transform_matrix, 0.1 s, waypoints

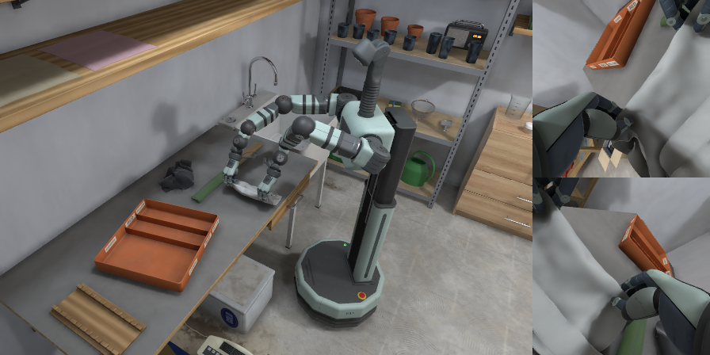R 625 -35 909, 0 1 -100, 56 83 1, 0, tips 16 39 101, 19 51 106, 2 49 105, -11 43 102. L 483 77 910, -1 1 -100, -70 -72 1, 0, tips 19 -40 102, 17 -51 106, 4 -42 103, -11 -40 102. Base. Camera 615 1343 2039, -9 -78 -62, -100 9 3
right matrix: -0.826 0.564 0.004 0.625 0.564 0.826 0.008 -0.035 0.001 0.008 -1.000 0.909; gripper: 0.000; thumb: 0.016 0.039 0.101; index: 0.019 0.051 0.106; middle: 0.002 0.049 0.105; ring: -0.011 0.043 0.102
left matrix: 0.717 -0.697 -0.015 0.483 -0.697 -0.717 0.006 0.077 -0.015 0.006 -1.000 0.910; gripper: 0.000; thumb: 0.019 -0.040 0.102; index: 0.017 -0.051 0.106; middle: 0.004 -0.042 0.103; ring: -0.011 -0.040 0.102
base: 0.000 0.000 0.000

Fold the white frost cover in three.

right matrix: -0.818 0.575 0.010 0.623 0.575 0.818 0.006 -0.039 -0.004 0.011 -1.000 0.916; thumb: 0.017 0.062 0.087; index: 0.016 0.027 0.095; middle: 0.004 0.039 0.100; ring: -0.011 0.044 0.102
left matrix: 0.714 -0.700 -0.015 0.480 -0.700 -0.715 0.008 0.074 -0.016 0.005 -1.000 0.916; thumb: 0.018 -0.066 0.085; index: 0.016 -0.025 0.094; middle: 0.004 -0.036 0.100; ring: -0.011 -0.041 0.102
base: 0.000 0.000 0.001
